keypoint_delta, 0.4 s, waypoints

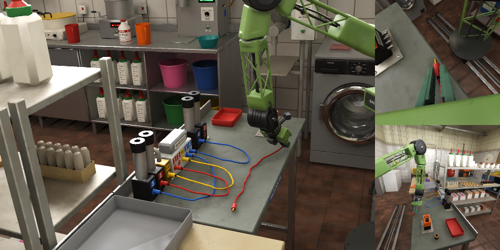R 358 825 1648, 49 74 46, 69 0 -73, 12. Base. Camera 845, -3 39 92, 100 7 0

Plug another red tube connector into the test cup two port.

R473450503458500520450500548 B500500500
